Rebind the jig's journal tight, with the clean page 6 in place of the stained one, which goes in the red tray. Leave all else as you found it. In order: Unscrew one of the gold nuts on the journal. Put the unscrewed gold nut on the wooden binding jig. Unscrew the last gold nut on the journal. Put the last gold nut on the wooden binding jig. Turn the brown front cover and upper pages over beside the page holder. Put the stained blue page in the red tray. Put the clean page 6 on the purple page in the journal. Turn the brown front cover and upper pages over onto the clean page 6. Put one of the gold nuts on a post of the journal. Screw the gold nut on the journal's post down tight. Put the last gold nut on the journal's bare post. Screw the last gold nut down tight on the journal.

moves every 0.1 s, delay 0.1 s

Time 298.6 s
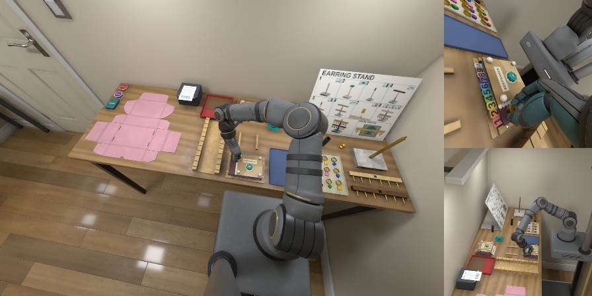C559 R514666339501600500526500403013t511525605i518552606m503550605e553580317 E509560

R501500500500576501500t504516495
R501499501500572500500
R501499501500551500500t504515495
R501500500500527500500
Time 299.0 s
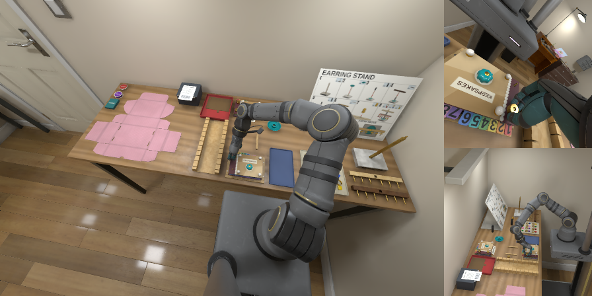C559 R514666339501600500434500425013t511525604i519551606m503550605e568574309 E509560

hold
hold
hold
Rt505516495i498489496
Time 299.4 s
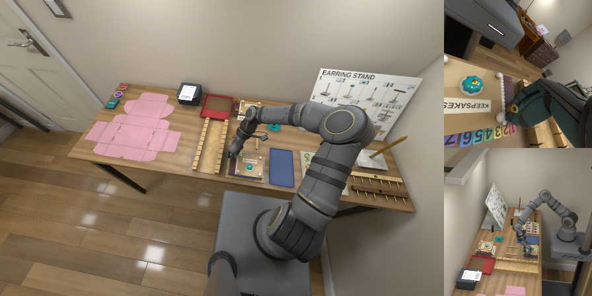C559 R514666339501600500424500435013t511525604i519551605m503550605e570573307 E509560

hold
R501499500500499500500t503508498i499494498m500498499
R501499500500496500500t499500500i501500500m500501500
R500499500500482500500t499499500i501501500
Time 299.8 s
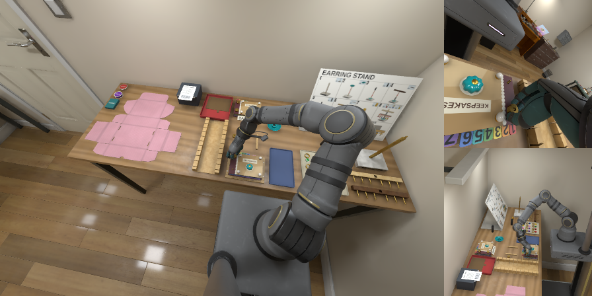C559 R514666339501600500424500435014t512524604i518552606m503550605e570573308 E509560

R500500500500460500500t499499500i501501500m500502500
R500500500500440500500t500498500i500502500m500502500
R500500500500430500500t500498500i500502500m500503500
R500500500500427500500t501495500i500506500m500507500
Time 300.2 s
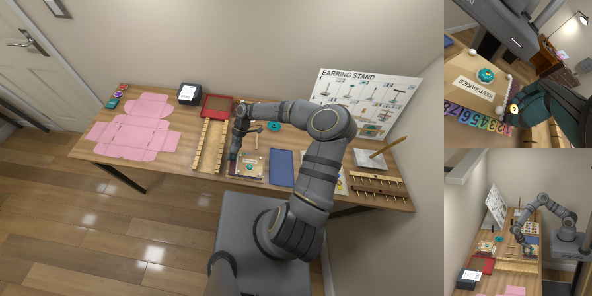C559 R514666339500600500463500407018t511522605i519554606m503552605e565577312 E509560

R500499500500426500500t501496500i499505500
R501499500500425500500t501499500m501505500
R501499500500425499500
R500499500500439499500
